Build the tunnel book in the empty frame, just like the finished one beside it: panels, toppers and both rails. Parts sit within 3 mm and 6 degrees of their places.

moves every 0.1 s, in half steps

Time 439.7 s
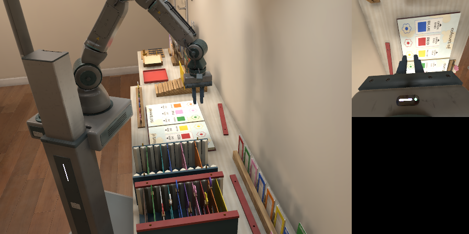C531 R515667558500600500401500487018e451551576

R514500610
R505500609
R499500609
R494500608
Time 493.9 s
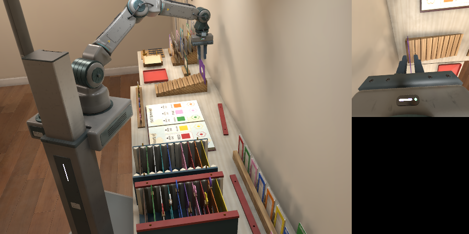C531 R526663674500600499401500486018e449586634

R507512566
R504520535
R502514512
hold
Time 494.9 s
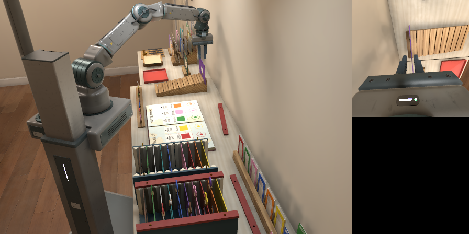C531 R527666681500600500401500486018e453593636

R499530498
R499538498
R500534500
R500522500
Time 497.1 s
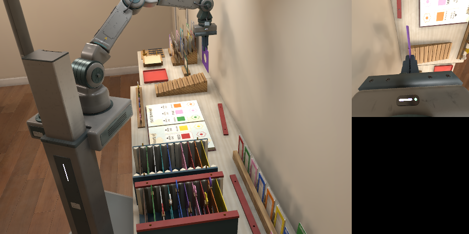C531 R529645653500600500401500486001e447574626

R488482396
R485492395
R483498394
R483498394
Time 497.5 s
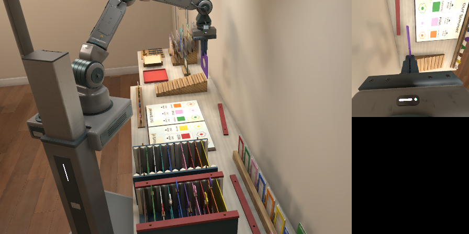C531 R526643630500600500401500486001e443563617

R483498394
R485500393
R483500394
R483500394
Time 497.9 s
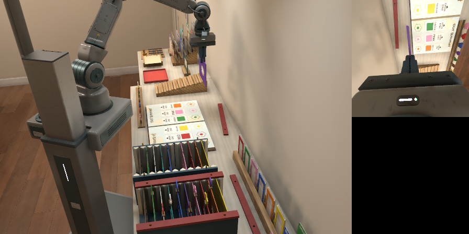C531 R522643607500600500401500486001e440555608

R482498392
R483498394
R483500394e499484467
R483500394
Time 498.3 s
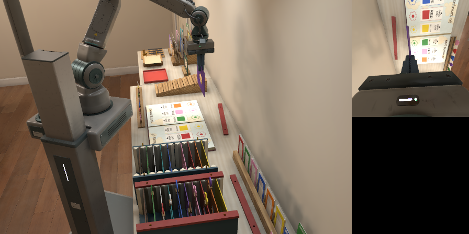C531 R519643584500600500401500486001e440550599

R483500394500502500500
R482498392
R481500394
R479500395
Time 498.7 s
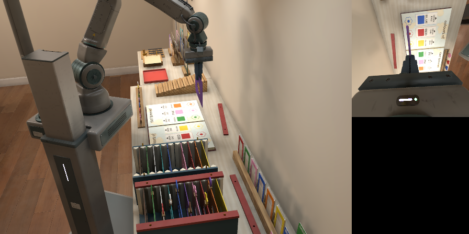C531 R515643561500600501401500487001e441548590

R476500394
R475498394
R473498395
R473500395
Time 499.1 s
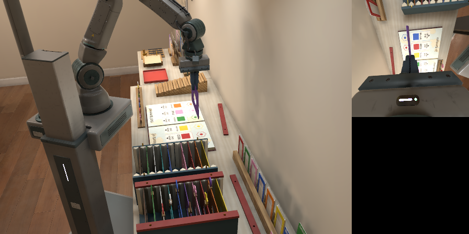C531 R510643538500600501401500487001e443547581

R471500396
R467500397
R465500398
R465500398
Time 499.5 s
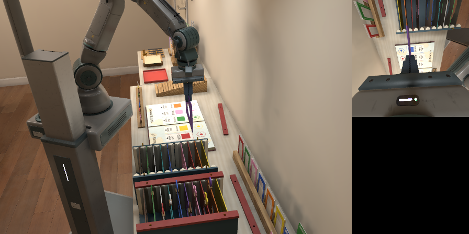C531 R503643515500600501401500487001e446547572

R465500398
R463500398
R462500401
R463502403
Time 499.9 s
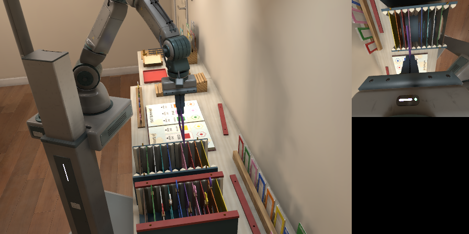C531 R495643493500600501401500487001e451550562

R469514415
R477526436
R487534464498502501500
R493534486
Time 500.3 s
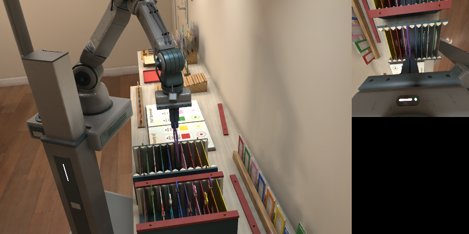C531 R491648482500600501401500488001e455554553

R499522498
hold
hold
R498498501
hold
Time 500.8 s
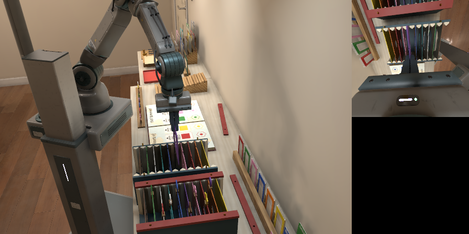C531 R491651482500600500401500488001e456555553

hold
hold
R500510500
R499522498
R499532498
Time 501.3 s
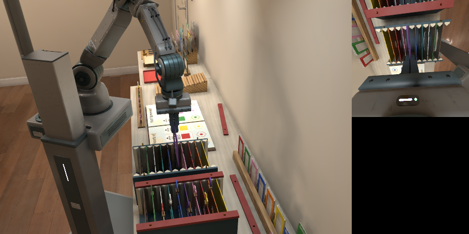C531 R491653481499600500401499488001e457555552

R500538500
R498548501
R498558501
R500570500
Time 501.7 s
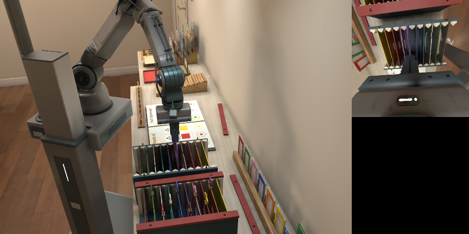C531 R491663481500600500401500488001e461559550

R500578500
R498578501
R498570501
R498554501
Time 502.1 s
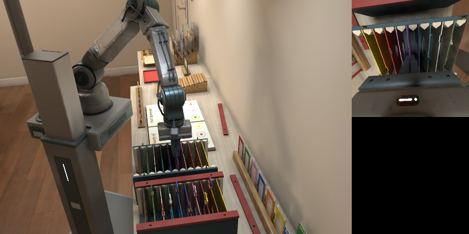C531 R491679481500600500401500488001e467566545

R498536501
R499516498
R498504501
Re504504505
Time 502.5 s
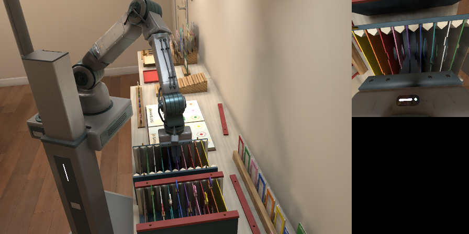C531 R491684481500600500401500488001e469568543

hold
hold
R498500501500500500513
hold
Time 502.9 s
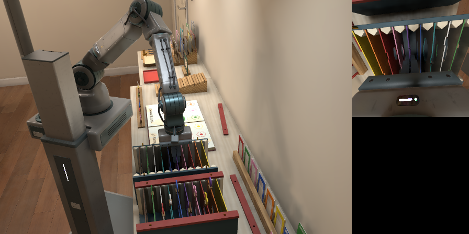C531 R491684481500600500401500488014e469568544

hold
hold
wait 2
R500482500
R500462500
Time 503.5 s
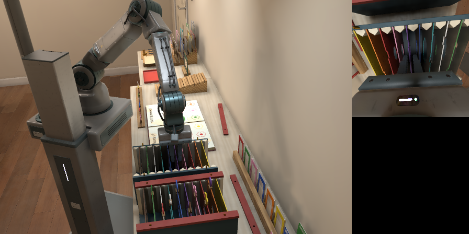C531 R491682481500600500401500488014e469568544

R500436500
R501422502
R500430500
R500452500
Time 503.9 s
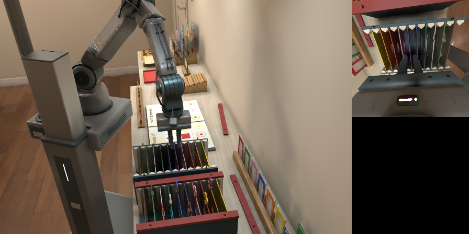C531 R491667481500600500401500488014e463561549

R502476499
hold
hold
hold
B496500500
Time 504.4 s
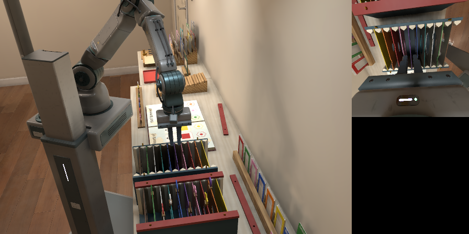C531 R491666481500600500401500488014e462560549

B486500500
B471500500
R496500495 B456500500
B446500500
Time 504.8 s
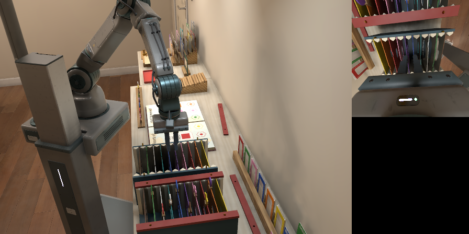C531 R487666471500600500401500488014e458560539

B442500500
B443500501
B449500501
B458500501
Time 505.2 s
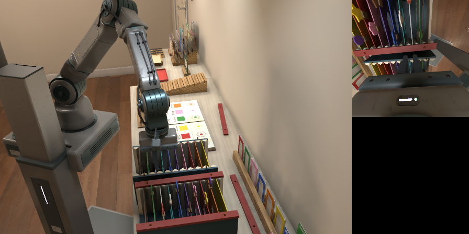C531 R478666448500600500401500488014e450560516

B471500500
B486500500
hold
hold
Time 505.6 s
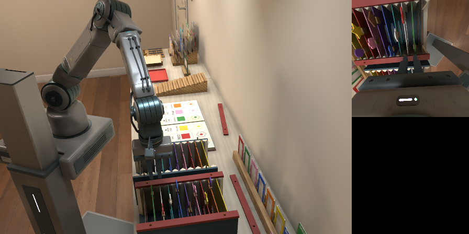C531 R476665441500600500401500488014e447560509

hold
R499500498
hold
hold
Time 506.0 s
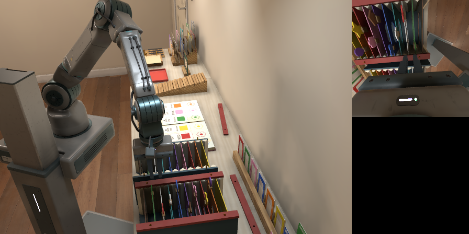C531 R476665441500600500401500488014e447560509

R504500516
R510500535
R521498563
R527500586
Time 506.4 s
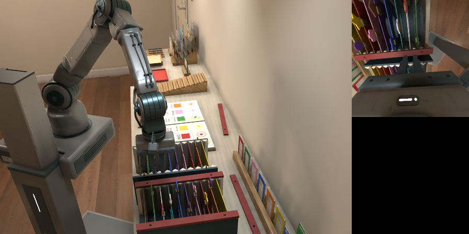C531 R478665448500600500401500488014e446558514

R530500600
R531500604500500500504
R534500605
R534498605
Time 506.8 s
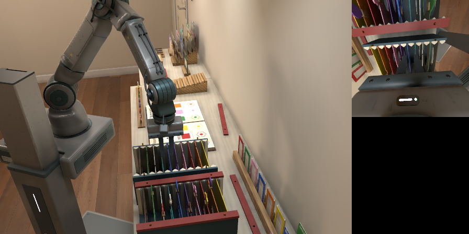C531 R485666470500600500401500488018e443555527

R529500604
R523500604
R517500606
R507500608
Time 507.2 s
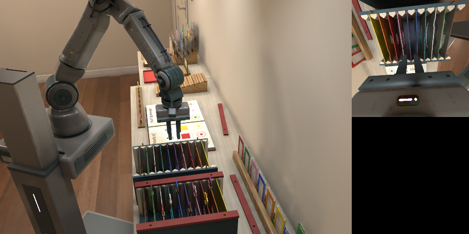C531 R489665493500600500401500488018e438553539

R493500609
R479498607
R466498601500498500500
R454500597
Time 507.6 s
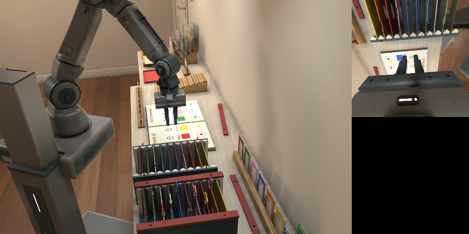C531 R485665516500600500401500487018e428549549

R443500591
R435500585
R429500581
R425500580
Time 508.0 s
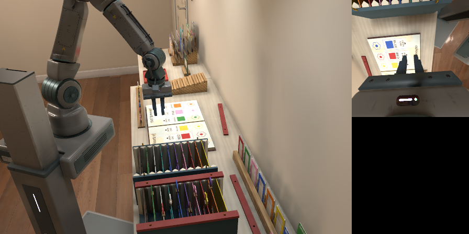C531 R472665535500600500401500487018e413543551

R424500578
R425504576
R432520578
R441538579
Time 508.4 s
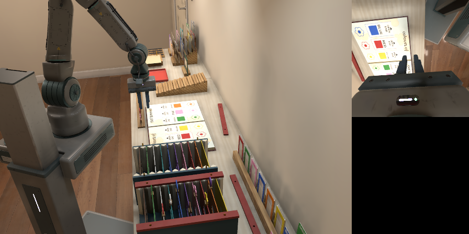C531 R456667551500600500401500487018e401540550

R458560573
R474578563
R485584552502500499500
R492580541
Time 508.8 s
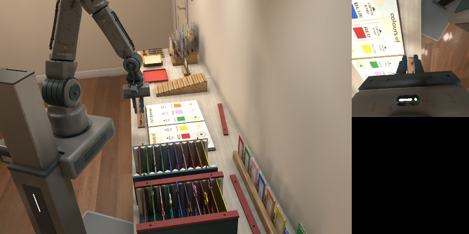C531 R448682565500600499401500487018e407547565

R496562523
R499544509
R501522502
hold
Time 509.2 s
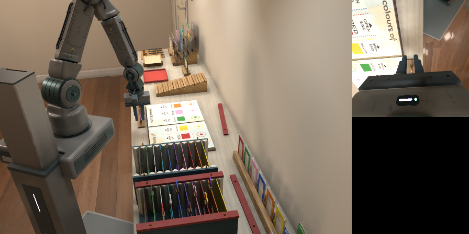C531 R448693568500600500401500487018e416552570

hold
hold
hold
R499502515
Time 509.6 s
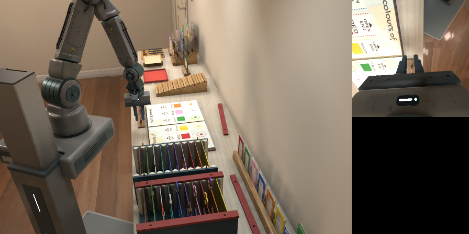C531 R448692568500600500401500487018e416552569

R497506533
R491510558500498500500
R489514576
R490522567
